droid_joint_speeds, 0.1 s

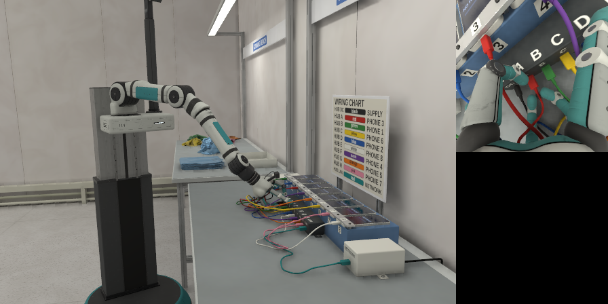R joints -28 86 54 86 27 65, 699 469 878, 27 65 -71, -28 -65 -71, 31, tips 0 -23 133, 111 -36 131, 14 19 132, -14 20 133, -113 -37 129. Torso joints 893. Base. Camera 1995 -510 1366, -86 48 -16, 49 87 -3

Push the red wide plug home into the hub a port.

[0.00, -0.10, 0.10, 0.01, 0.00, -0.02, 0.77, 0.000, -0.015, 0.000, 0.000, 0.000, 0.000, 0.015, 0.017, -0.001, -0.011, 0.016, 0.002, 0.000, 0.000, 0.000, 0.001, 0.000, 0.000, 0.00]
